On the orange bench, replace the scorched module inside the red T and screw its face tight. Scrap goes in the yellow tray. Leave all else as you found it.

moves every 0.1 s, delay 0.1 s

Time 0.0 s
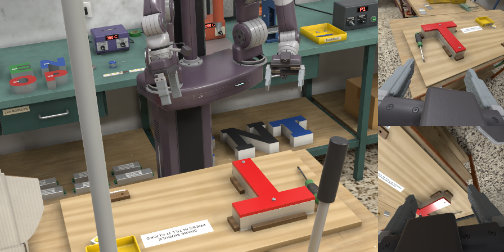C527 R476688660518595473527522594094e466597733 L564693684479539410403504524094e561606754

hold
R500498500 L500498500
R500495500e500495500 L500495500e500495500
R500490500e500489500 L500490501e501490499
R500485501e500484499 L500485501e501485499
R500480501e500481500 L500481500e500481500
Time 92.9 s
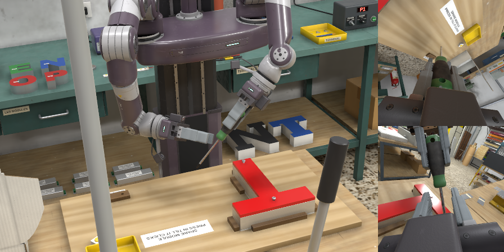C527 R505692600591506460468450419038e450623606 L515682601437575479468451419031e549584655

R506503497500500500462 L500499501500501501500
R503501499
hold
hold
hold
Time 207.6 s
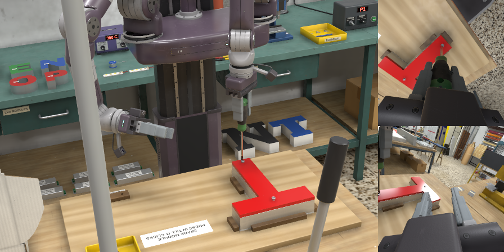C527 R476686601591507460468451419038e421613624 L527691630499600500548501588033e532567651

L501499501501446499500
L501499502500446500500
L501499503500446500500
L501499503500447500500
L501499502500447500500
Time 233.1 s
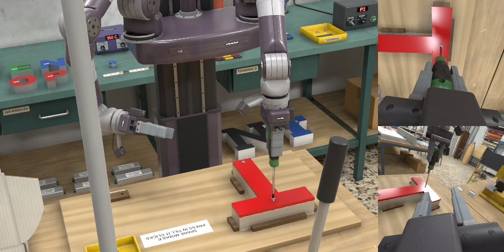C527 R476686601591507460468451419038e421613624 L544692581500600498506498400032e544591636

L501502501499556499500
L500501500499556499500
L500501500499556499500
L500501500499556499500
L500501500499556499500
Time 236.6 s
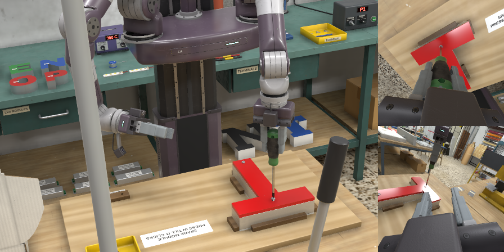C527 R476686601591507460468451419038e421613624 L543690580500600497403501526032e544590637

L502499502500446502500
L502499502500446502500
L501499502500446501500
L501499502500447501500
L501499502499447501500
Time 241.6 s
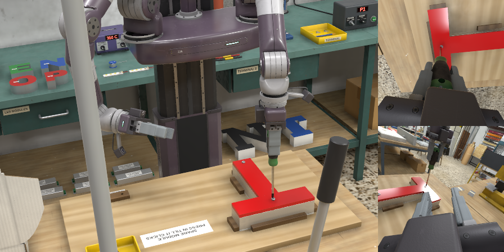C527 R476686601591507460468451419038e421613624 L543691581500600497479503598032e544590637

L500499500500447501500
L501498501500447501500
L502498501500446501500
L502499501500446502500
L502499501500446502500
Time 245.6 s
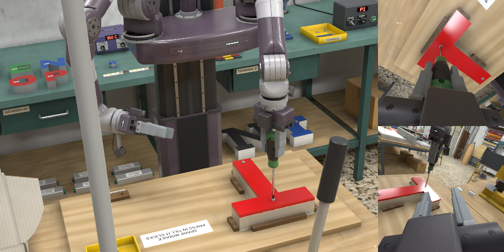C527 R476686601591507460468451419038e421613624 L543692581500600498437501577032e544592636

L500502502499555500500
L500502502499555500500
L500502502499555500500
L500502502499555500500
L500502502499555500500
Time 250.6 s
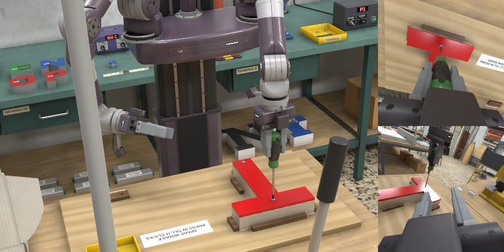C527 R476686601591507460468451419038e421613624 L544693580500600498405500469032e544592637

L500502501499555499500
L500502501499555499500
L500502501499555500500
L500502501499555500500
L499502501499555499500
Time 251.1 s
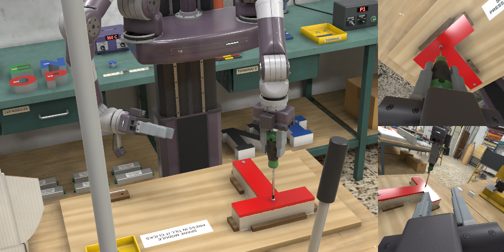C527 R476686601591507460468451419038e421613624 L543693581500600498423501564032e544592637

L499502502499555499500
L500502502499555500500
L500502502499555500500
L500502502499555500500
L500502502499555500500
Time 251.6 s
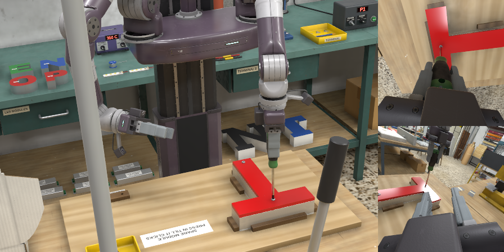C527 R476686601591507460468451419038e421613624 L543693581501600498512502599032e544592637

L501502501500555500500
L501502501500555500500
L501501502499551500500
L500498502499532500500
L500494501499509501500
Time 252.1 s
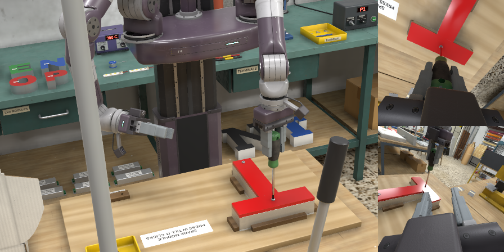C527 R476686601591507460468451419038e421613624 L543693581501600498587501549032e544592637

L500493501499481501500
L500496502500459502500
L500498502500448502500
L500499501500446501500
L500499500501447501500
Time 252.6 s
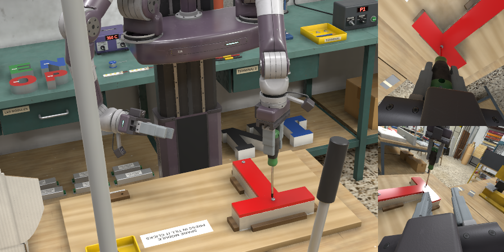C527 R476686601591507460468451419038e421613624 L543691581499600497547503588032e544590638

L500499500500447501500
L501499501500446501500
L501499501500446501500
L501499501500446501500
L501499501500446501500
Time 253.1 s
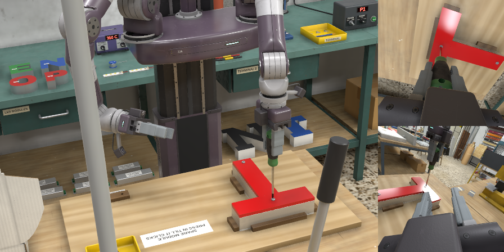C527 R476686601591507460468451419038e421613624 L543691581500600497451502587032e544591637

L501499501500447502500
L502499500500447502500
L502499501500446501500
L502499501500446501500
L501498501500446501500
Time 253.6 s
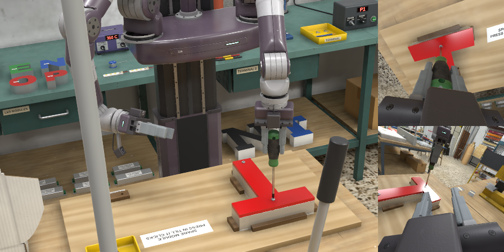C527 R476686601591507460468451419038e421613624 L544691580500600498400500496032e544591637

L501498502500446501500
L501499502500446501500
L502499502499446501500
L502499502499447501500
L501499502500447502500
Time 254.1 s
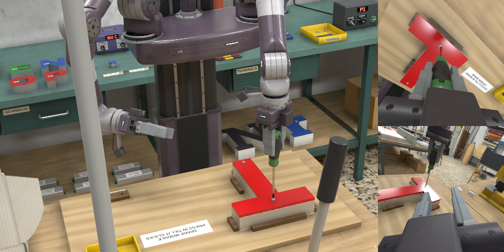C527 R476686601591507460468451419038e421613624 L544691580500600497441498419032e544591637

L501499503500446502500
L501499502500446501500
L501499502500446501500
L500500503500450501500
L500503503500469501500
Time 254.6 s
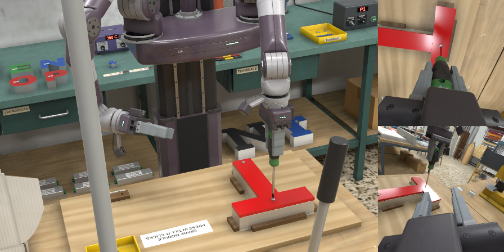C527 R476686601591507460468451419038e421613624 L544691581500600498543498410032e544591637

L500506502500488500500
hold
hold
hold
L501502501500523500500
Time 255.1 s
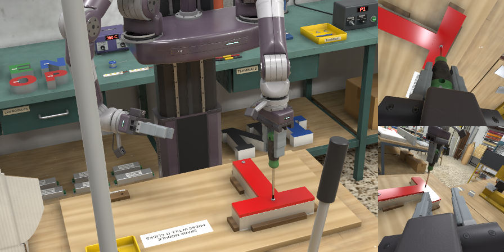C527 R476686601591507460468451419038e421613624 L544693581500600498553498415032e544592637

L501502501500545500500
L501502501499554499500
L501502501499555499500
L500502500500555499500
L500501500500555499500
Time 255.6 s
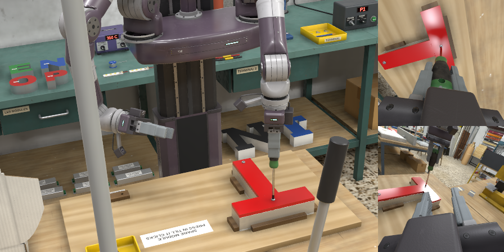C527 R476686601591507460468451419038e421613624 L544693581500600497474497403032e544592637

L500501500499555499500
L500502501499555499500
L500502501499555499500
L500502500499555499500
L500502500500555499500
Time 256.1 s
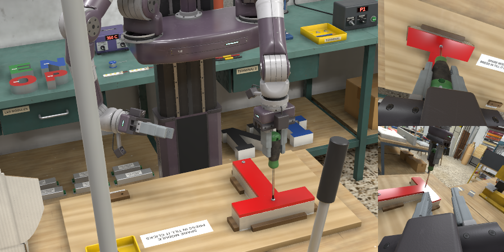C527 R476686601591507460468451419038e421613624 L544693581500600498405499469032e544592637

L500501501499555499500
L500501501499555499500
L500502501499555499500
L500501501499555499500
L500501502499555499500
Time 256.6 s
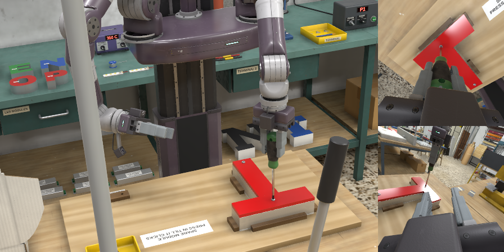C527 R476686601591507460468451419038e421613624 L543693581500600498423501564032e544593637

L500501502499555499500
L500502502499555499500
L500502502500555500500
L500502502500555500500
L500502502499555500500
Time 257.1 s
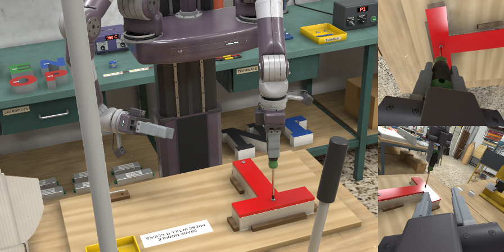C527 R476686601591507460468451419038e421613624 L543693581500600498512502599032e544592637

L501502502499555500500
L501502502500555500500
L501501502500551499500
L500497502499533500500
L500494502499509501500
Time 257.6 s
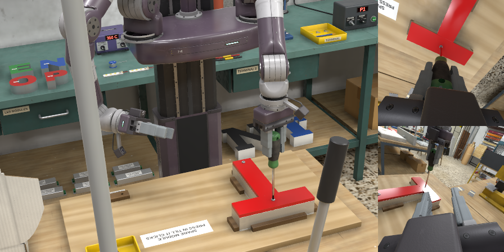C527 R476686601591507460468451419038e421613624 L543693581501600497588501547032e544591637

L500493501500481501500
L500496501500458501500
L500498501500448501500
L500499501500447501500
L500499500500447501500
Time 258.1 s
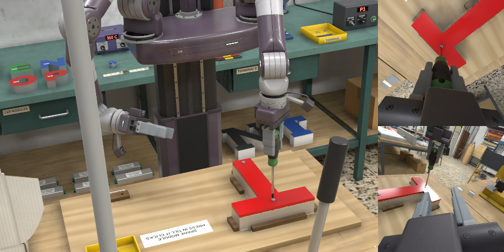C527 R476686601591507460468451419038e421613624 L543691581500600497538503592032e544591638

L501499500500446501500
L501499501500446502500
L501499501500446502500
L501499501500446501500
L501499501500447501500
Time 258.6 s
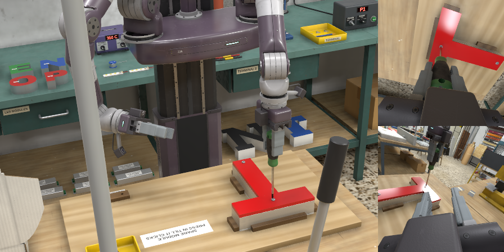C527 R476686601591507460468451419038e421613624 L543691581500600497451502587032e544591637

L501499501500447501500
L501499501500446501500
L501499501500446501500
L501499501500446502500
L502499501500446502500
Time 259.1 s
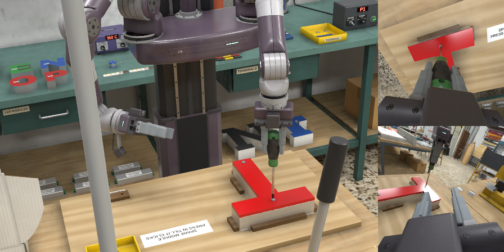C527 R476686601591507460468451419038e421613624 L543691580500600498400500506032e544591637

L502498502500446501500
L502498502500447501500
L501499502500447501500
L501499502500446501500
L501499502500446501500
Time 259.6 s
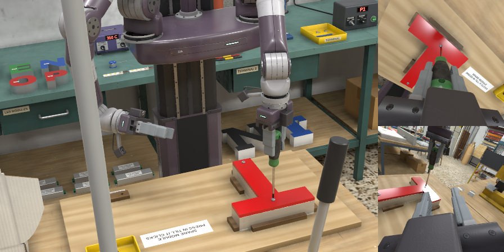C527 R476686601591507460468451419038e421613624 L544691580500600498441498420032e544591637

L501499503499446501500
L501499503499446501500
L501499502500446501500
L501499502500450501500
L500503502500469501500
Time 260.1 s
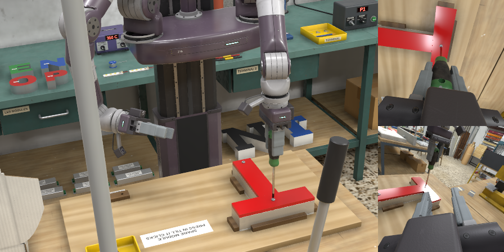C527 R476686601591507460468451419038e421613624 L544691581500600498535498407032e544591637

L500506502500489501500
L501505502500498500500
hold
hold
hold
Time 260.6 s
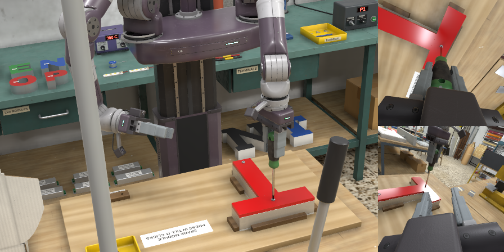C527 R476686601591507460468451419038e421613624 L544693581500600497552498415032e544592637

L501502501500523500500
L501502501500545499500
L500502501499554499500
L500503501499555499500
L500503500499555499500
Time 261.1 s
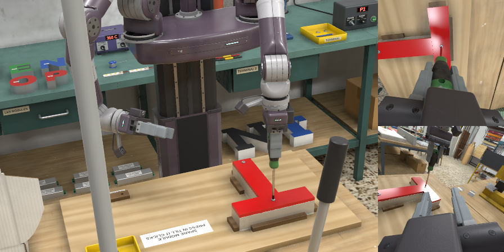C527 R476686601591507460468451419038e421613624 L544693581500600497494497400032e544592637

L500503500500555499500
L500503500500555499500
L500503500499555499500
L500503501499555499500
L500503501499553500500
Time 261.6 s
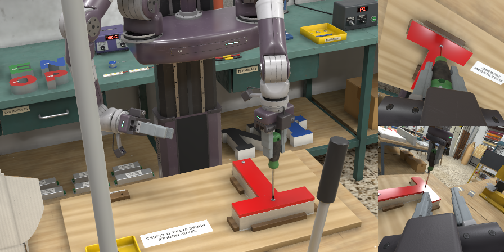C527 R476686601591507460468451419038e421613624 L544693581500600498408500460032e544593637

L500503501499545500500
L500503501499536500500
L499503501499532500500
L499503501499529500500
L500503501499518500500
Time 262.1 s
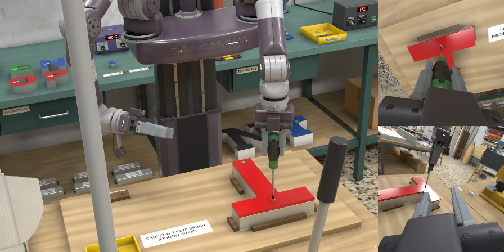C527 R476686601591507460468451419038e421613624 L543693581501600498402501521032e544593637

L500503501
L500503501499503501500
hold
hold
L500503501499519501500
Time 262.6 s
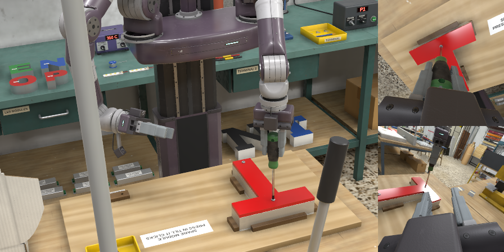C527 R476686601591507460468451419038e421613624 L543693581501600498405501531032e544593637

L500503501499537500500
L500503502499544500500
L500503502499545500500
L500503502499546500500
L500503502499545500500
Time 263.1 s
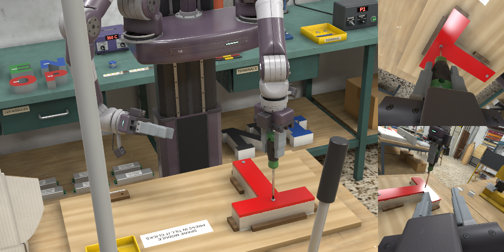C527 R476686601591507460468451419038e421613624 L543693581500600498442502581032e544593637

L500503502499541500500
L500503502500536500500
L500503502500534500500
L500503502500532500500
L500503502499522500500
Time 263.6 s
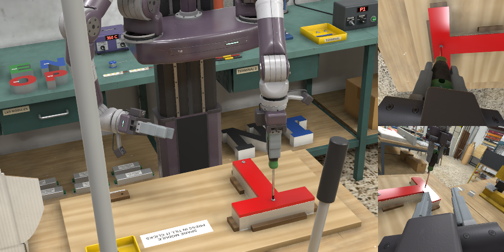C527 R476686601591507460468451419038e421613624 L543693581500600498505502600032e544592637

L500503502499512500500
hold
hold
L500503502500501501500
L500502502500498501500
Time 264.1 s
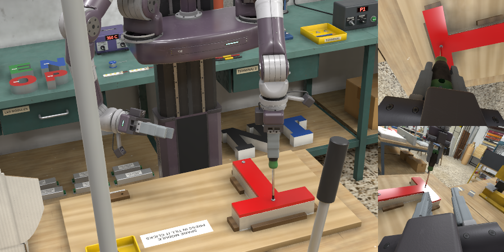C527 R476686601591507460468451419038e421613624 L543693581500600497510503599032e544592637

L500497502500498501500
L500490502
L500481502
L500477502500499501500
L498482503499494503500
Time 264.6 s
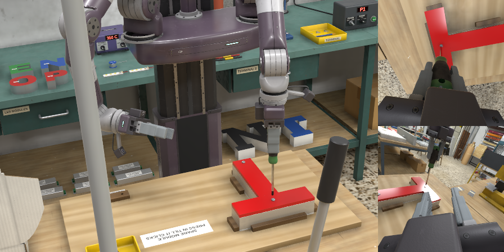C527 R476686601591507460468451419038e421613624 L543688581499600497508503600032e544589638

L495490505499487507500
L491495508500476513500
L486494509501466519500
L483492511504459523500
L482491512507456523500
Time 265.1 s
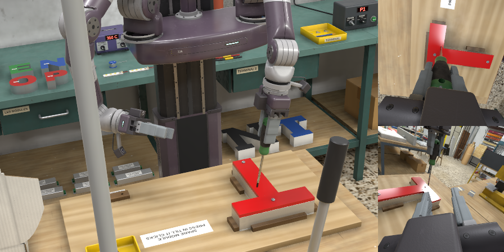C527 R476686601591507460468451419038e421613624 L538683584479598493466499594032e547583641

L482492514511456522500
L482493514514456520500
L483495513516455518500
R501499501 L484497514518455516500
R507500502 L484498515520455515500
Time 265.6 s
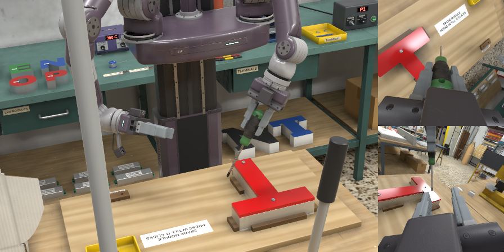C527 R476686601591507460468451419038e421613624 L529680590454587486415461536032e551579645

R516501503 L483499515522456514500
R529503505 L484501514523457515500
R539505505 L485503515524459517500
R544506505 L485503514524463517500
R543506503 L486503513523467517500
